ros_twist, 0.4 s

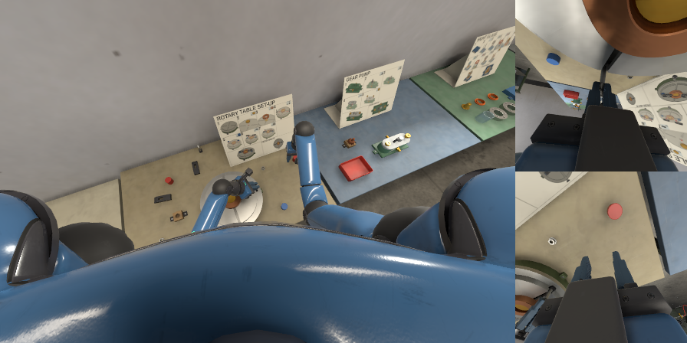R 509 -203 137, 0 0 -100, 0 -100 0, 42. L 380 -6 111, 30 -56 -77, 88 48 0, 8. Base. Camera 91 -3 899, 42 -2 -91, -5 -100 0

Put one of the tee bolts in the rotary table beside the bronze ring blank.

right_twist: {linear: {x: 0.000, y: 0.000, z: 0.000}, angular: {x: 0.00, y: 0.00, z: 0.00}}
right_gripper: {position: 0.042}
left_twist: {linear: {x: -0.008, y: 0.023, z: 0.000}, angular: {x: 0.00, y: 0.00, z: 0.00}}
left_gripper: {position: 0.000}
cmd_vel: {linear: {x: 0.000, y: 0.000}, angular: {z: 0.000}}
